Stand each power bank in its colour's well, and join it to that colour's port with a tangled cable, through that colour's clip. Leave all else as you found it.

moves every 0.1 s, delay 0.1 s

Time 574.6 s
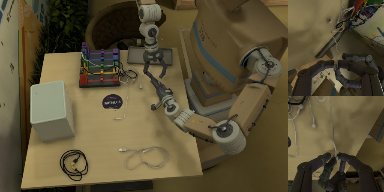C555 R516751448521591466596486523023t500480646i500520646e497677524 L517756445475529592437423507002t500510630i500491631e571706347

R500504495484495486500 L501499501492507524500e496496502
R502508496491497493500 L501498500494505519500
R504508498 L502498500497503511500
R504506500499500499500
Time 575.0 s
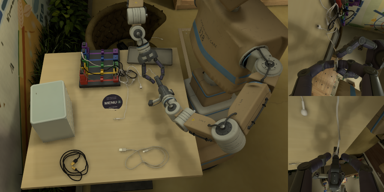C555 R516754446539578451591475534023t500480646i500520646e494690535 L517756445473529592466408519002t500510630i500491631e571704348

R502503500
hold
hold
hold
R501498501502500501500t500505500i500495500
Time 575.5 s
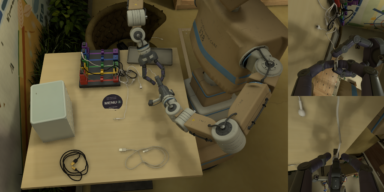C555 R516755446540577450591475534023t500480646i500520646e494692535 L517756445474529592467408520002t500510630i500491631e571704348

R501497501504499502500
Rt500505500
Rt500505500i500495500
Rt500501500i500495500
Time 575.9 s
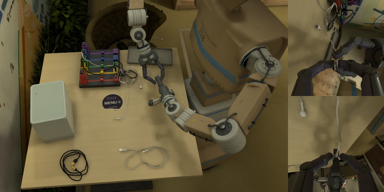C555 R516755446539579453591475533015t500484646i500516646e494690533 L517756445474529592467408520002t500510630i500491631e571704348

Rt500508496i500489495
Rt500523487i500468481
Rt500536476i500453463
Rt500537474i500451459
hold
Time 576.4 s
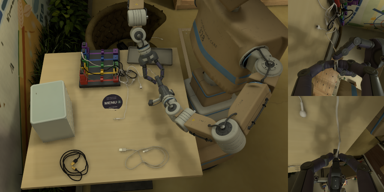C555 R516755446539580453591475533009t500487645i500513646e494690533 L517756445474529592467408520002t500510630i500491631e571704348

Lt500483488i500527476
Lt500494496i500511493
Lt500501500i500499500
Lt500503500i500497500
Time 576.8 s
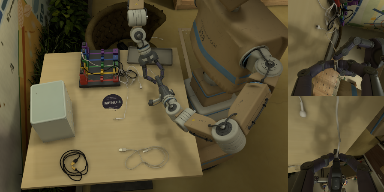C555 R516755446539580453591475533008t500488644i500513646e494690533 L517756445473529592467408520002t500511630i500492631e571704348

Lt500505500i500495500
Lt500508499i500491499
Lt500507499i500493499
Lt500502500i500496500
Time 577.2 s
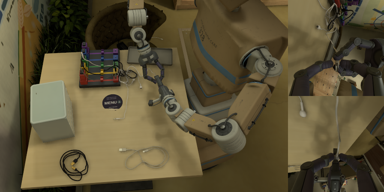C555 R516755446539580453591475533008t500489644i500513646e494690533 L517756445473529592467408520016t500518630i500485631e571704348

Li500499500
hold
Lt500499500
L501498499
L501498498
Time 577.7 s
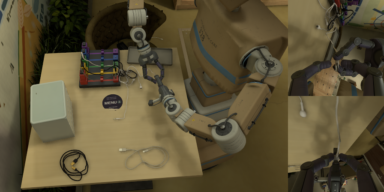C555 R516755446539580453591475533008t500489644i500513646e494690533 L517756445474529592467408520019t500518630i500483631e571704348

Rt500535476i500450458e500509498
Re500518497
Re501522496
Re502524495
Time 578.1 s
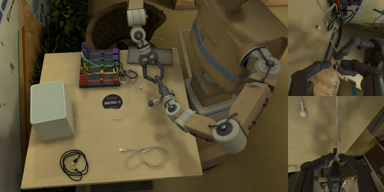C555 R516755446539579453591475534008t500488644i500513646e494694533 L517756445474529592467408520019t500518630i500483631e571704347

Re502519494 L502498499
R501500502 L504496492
R500500505 L507492483
R497501509498499503500 L509490473
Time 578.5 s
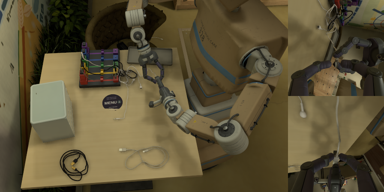C555 R516755446539579453591475533008t500488644i500513646e494701532 L518756443474529592467408520019t500518630i500483631e572703346

R493502511496497506500 L512488465e523485486
R487501508492494513500 L514485459
R482499504488491519500 L514485457
R479497502486490524500 L515485456e534492488
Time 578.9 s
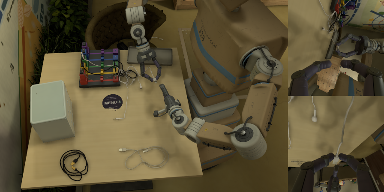C555 R512756449531580449591491541008t500488644i500513646e494702538 L522750426473529592467408520019t500518630i500483631e583697339

R477495502485490527500 L514485459e531495491
R476493503487490529500 L510489470
R474493505489491530500 L506492481
R472492508491492531500 L503496492
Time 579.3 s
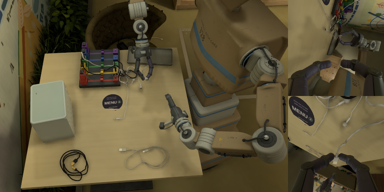C555 R500754450506577437577537552008t500488644i500513646e495702547 L527745410473529592467408519019t500518630i500483631e597694335

R472491511494492531500 L501498499
R471490514497493533500
R472490516500494533500t500534477
R473490517503495533500
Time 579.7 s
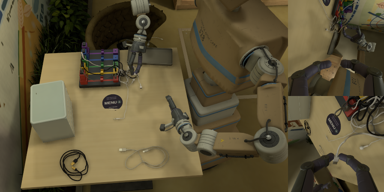C555 R487750455478569431545570556008t500488644i500513646e497702556 L527745408474529592467408520019t500518630i500483631e599693334

R474491518505496533500
R475493519507496532500
R477494519510498531500
R476496520513502529500
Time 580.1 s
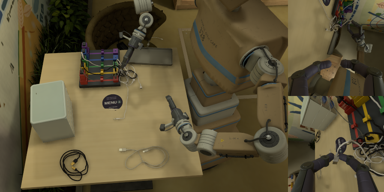C555 R474747463451559436504575566008t500488644i500513646e499703563 L527745408474529592467408520019t500518630i500483631e598693334

R474497521514505527500
R472500525516508525500
R474501526517510521500
R484501519513508514500
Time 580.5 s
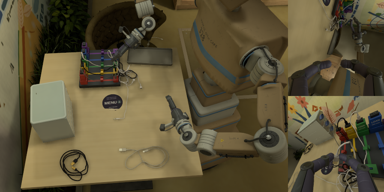C555 R462747474425549454485554583008t500488644i500513646e499704563 L527745409474529592467408520019t500518630i500483631e598693334

R493500512508505507500
R497500510506504505500e500519481
R499499505505503505500e504535479
R499498501505502505500e519559485
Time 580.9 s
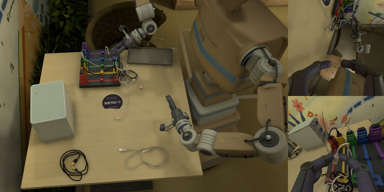C555 R459747479418545465485542589008t500488644i500513646e498708557 L527745409474529592467408520019t500518630i500483631e598693334

R496500510506504504500e529567494
R495502518507506504500e525547498
R501500517509505506500e525537496
R509498518515505508500t500535475i500451459e530539495
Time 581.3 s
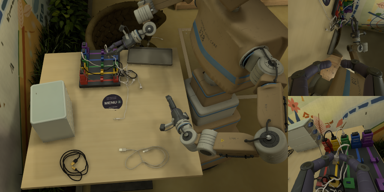C555 R456747484413542474487531594008t500488644i500513646e507732554 L527745409474529592467408520019t500518630i500483631e599693334

R513500522519507508500e526529499
R517503520518506507500e514514503
R517507514514503505500e505503505
R511515508509501503500e498496504
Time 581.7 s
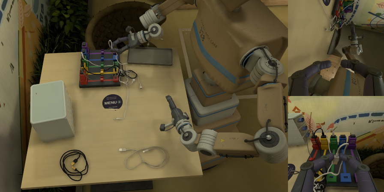C555 R462749492408538492493505600008t500489644i500513646e518744553 L527745408474529592467408520019t500518630i500483631e598693334

R505521503e490489503
R501523500e486486502
R501522499e485485499
R501516496e489489495
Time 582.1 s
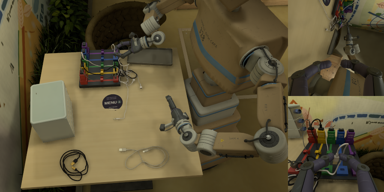C555 R464758493407537494494499600008t500489644i500513646e515741555 L527745408474529592467408520019t500518630i500483631e598693334

R501509492e492494491
R502504489e494497489
R502502489e496497489
R502500491e496496491
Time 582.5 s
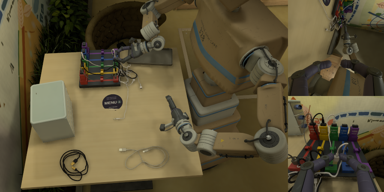C555 R464762489407537494494499600008t500489644i500513646e511738552 L527745408474529592467408520019t500518630i500483631e598694334

R501499495e496496494
R501499498e497497497
Re498498498
hold
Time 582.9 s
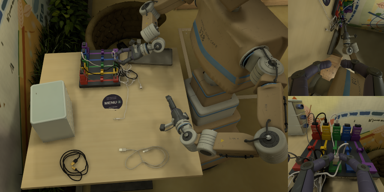C555 R464763487407537494494499600008t500489644i500513646e510737549 L527745408474529592467408520019t500518630i500483631e598693334

hold
R501500500502501500500
R501500500504502500500
R501500501505502500500
R501500501504501500500
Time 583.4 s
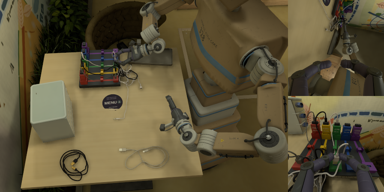C555 R464763487407538497495496600008t500489644i500513646e511738548 L527745408474529592467408520019t500518630i500483631e598693334

hold
R501499501501500500500
hold
hold
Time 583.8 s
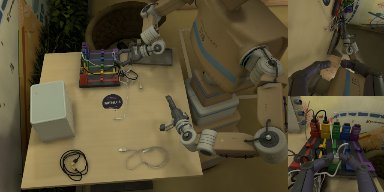C555 R465764487408538499496492600008t500489644i500513646e512739547 L527745408474529592467408520019t500518630i500483631e598693334

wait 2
R500499501
hold
R500500501
R500501501
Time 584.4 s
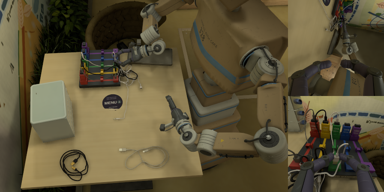C555 R464764487407538499496492600008t500489644i500513646e512739547 L527745408474529592467408520019t500518630i500483631e598693334

R501502501
R501502501
R501501501
R501502501
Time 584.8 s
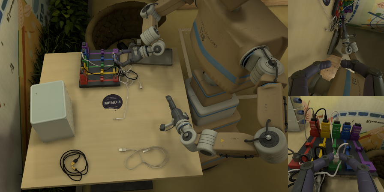C555 R464765487407538499496492600008t500489644i500513646e511739547 L527745408474529592467408520019t500518630i500483631e598693334

hold
R501503501
hold
R500499501500500500500
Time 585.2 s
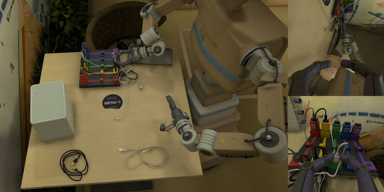C555 R464765487407537499496492600008t500489644i500513646e511738546 L527745408474529592467408520019t500518630i500483631e598693334

hold
R501499502
hold
hold
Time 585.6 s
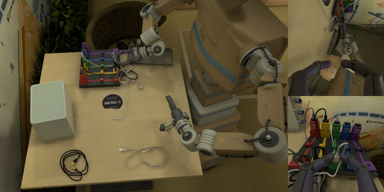C555 R464765487407537499496492600008t500489644i500513646e511739546 L527745408474529592467408520019t500518630i500483631e598693334

hold
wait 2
R500498501
hold
R500499501
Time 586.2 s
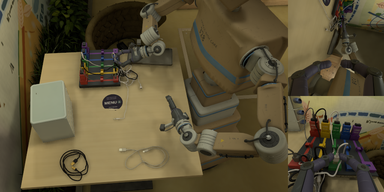C555 R464765487407538499496492600008t500489644i500513646e511739546 L527745408474529592467408520019t500518630i500483631e598693334

R500500501
hold
R501501501
hold
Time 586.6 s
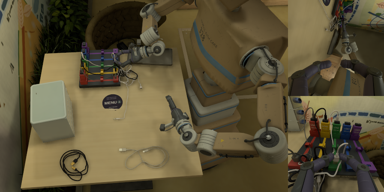C555 R464765487407537499496492600008t500489644i500513646e511738546 L527745408474529592467408520019t500518630i500483631e598693334

R501502501
R500502501
R500503501
R501503501
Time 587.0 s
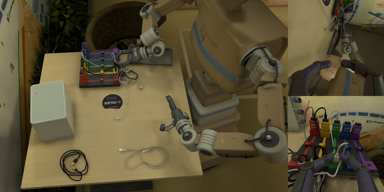C555 R464766487407537499496492600008t500489644i500513646e511738546 L527745408474529592467408520019t500518630i500483631e598693334

hold
hold
R501502501
R501503501
R501504502
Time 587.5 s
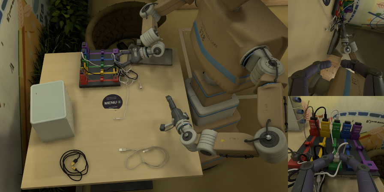C555 R464767487407537499496492600008t500489644i500513646e510738546 L527745408474529592467408520019t500518630i500483631e598693334

R501505502
R501506501
R501508501
R501509502
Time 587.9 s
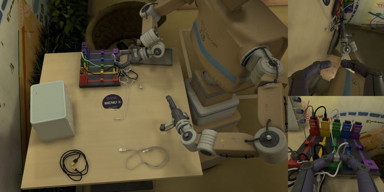C555 R464767487407537499496492600008t500489644i500514646e510737545 L528745408474529592467408520019t500518630i500483631e598693334

R501509502
R500507502
R500509502
R500510502
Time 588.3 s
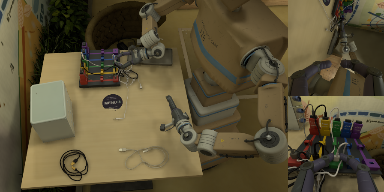C555 R464769487407536499496493600008t500489644i500514646e510737545 L528745408474529592467408520019t500518630i500483631e598693334

hold
hold
Rt500535475i500449456
Rt500536474i500448454e494491501
Re488483503
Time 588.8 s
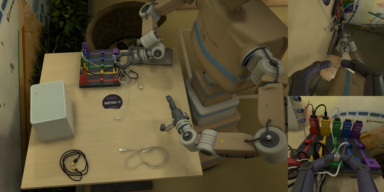C555 R464769487407536499496493600008t500490643i500514646e509737545 L528745408474529592467408520019t500518630i500483631e598693334

Re486480503
Re487480502
Re488480500
Re490481498
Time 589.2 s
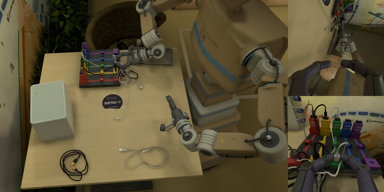C555 R464769487407536500497493600007t500490643i500514646e504729546 L527745408474529592467408520019t500518630i500483631e598693334

Re491482496
Re491482494
Re492484493
R500507502t500534476i500450458e495489494
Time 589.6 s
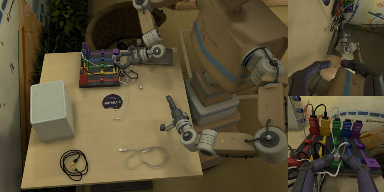C555 R464769487407536500497493600007t500490643i500514646e500721545 L528745408474529592467408520019t500518630i500483631e598693334

R500506502t500521489i500465479
R500504502t500501500i500492497
R501501502t500491503i500505501
R502499502t500490503i500505501
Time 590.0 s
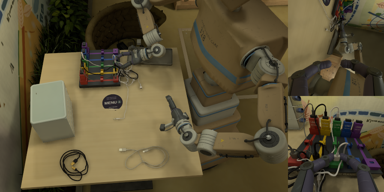C555 R464769487407537499496493600009t500489644i500514646e499717544 L527745408474529592467408520019t500518630i500483631e598693334

R503496501t500491503i500506501
R507493500t500493501i500503500
R512491501500500499500i500501500
R514489504498498497500t500499500
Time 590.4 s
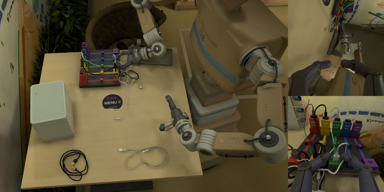C555 R465768487407538499496492600023t500480647i500519647e499718545 L527745409474529592467408520019t500518630i500483631e598693334

R515485508494495494500t500503500
R514483511491493491500
R514482513489491487500
R512483512489490488500e515494552
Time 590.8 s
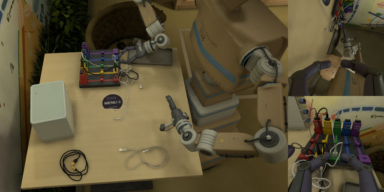C555 R472762489411545490489501599024t500479647i500520647e500716555 L527745408474529592467408520019t500518630i500483631e598693334

R509486509492492492500e510489536
R507491503495495495500e495473508
R503495503497497497500e488465496
R500497504e493478496
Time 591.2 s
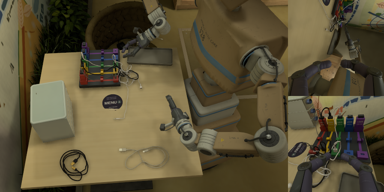C555 R477757492421555474479515597023t500480647i500520647e503710569 L527745409474529592467408520019t500518630i500483631e598693334

R500499503
hold
hold
hold
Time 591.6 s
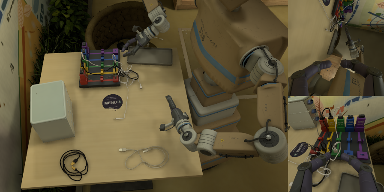C555 R476756493421555473478517596023t500480647i500520647e501704569 L527745409474529592467408520019t500518630i500483631e598693334

hold
R502500500
hold
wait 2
L498501495495500499500t500498499i500504498
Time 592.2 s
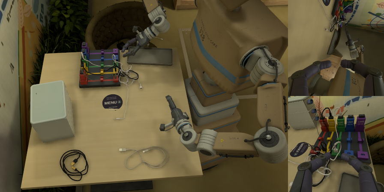C555 R476756492421555473478517596023t500480647i500520647e501704568 L527745409474529592467408520019t500518630i500483631e598693334

L495504489489501498500t500491495i500514492
L491508482481502497500t500496498i500506497
L487511475474502496500t500490495i500515492e481477506
L485513470470503495500t500503503i500494505
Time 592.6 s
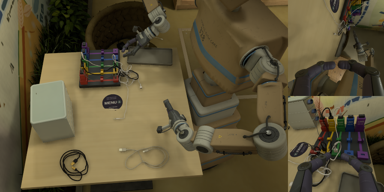C555 R476756492421555473478516596023t500480647i500520647e501704568 L524748402476548584465415539004t500512627i500492626e596689335

L484514468467504494500i500493505
L483514468467504494500e460474520
L483515468467505493500e457480524
L484518470467505492500e452483531
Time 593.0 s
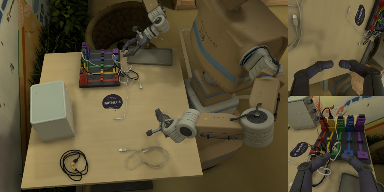C555 R476756492421555473478516596023t500480647i500520647e501704568 L516756387485583554463445575011t500514630i500487630e583677341

L485520472467505492500e451490536
L485521473470505493500e454501536
L488523476476504494500e461512532
L491520482483503496500e471514525
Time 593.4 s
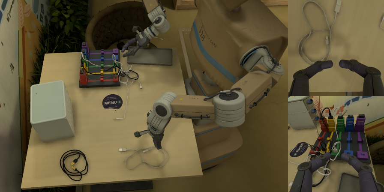C555 R476756492421555473478517596023t500480647i500520647e501703568 L510764375496598517466483592012t500515630i500486630e564673355

L494514488490502498500e482513516
L498507494496501499500e491509508
hold
L502499500499500500500
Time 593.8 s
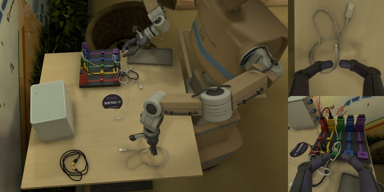C555 R476756492421555473478517596023t500480647i500520647e501703568 L507771368500600501468499595012t500515630i500486630e557678362

L502499501
hold
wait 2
L502499500
L502499499
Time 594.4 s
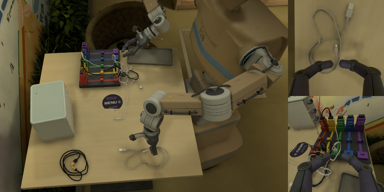C555 R476756492421555473478517596023t500480647i500520647e501703568 L507771368500600500468500595012t500515630i500486630e556677362

hold
hold
hold
L502505501t500498499i500502499
L503511502500499500500t500495498i500506497
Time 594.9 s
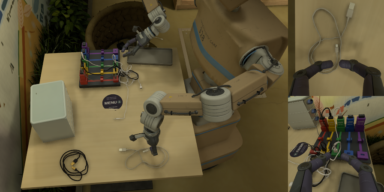C555 R476756492421555473478517596023t500480647i500520647e501703568 L507771368500600500468500595012t500515630i500486630e557678362

L504516502500498500500t500497499i500503499
L503517502500498500500t500496498i500506497
L503516501t500502502i500498502
L502512500
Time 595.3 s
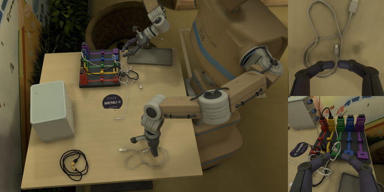C555 R476756492421555473478517596023t500480647i500520647e501703568 L508778369501600500466500594004t500511628i500490628e556682362

L502508500t500503502
L501505501
L501502501
hold
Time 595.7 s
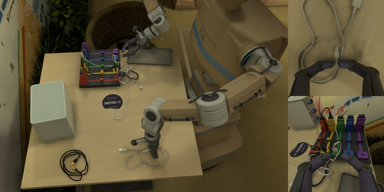C555 R476756492421555473478517596023t500480647i500520647e501703568 L508782369501600500466500594007t500512629i500488630e555685362

hold
Lt500496501i500505500
hold
Li500505500
Lt500503501i500505500
